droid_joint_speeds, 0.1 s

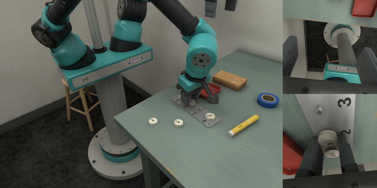R joints -28 61 88 -14 53 43, 603 67 823, -21 1 -98, -4 -100 0, 27. L joints -9 17 114 -24 56 24, 525 279 1062, 0 0 -100, 0 -100 0, 94. Camera 999 -349 1258, -71 40 -58, 55 83 -9

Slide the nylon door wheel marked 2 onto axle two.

[0.01, 0.02, 0.02, -0.01, -0.04, 0.01, 1.00, 0.00, 0.00, 0.00, 0.00, 0.00, 0.00, 0.00]
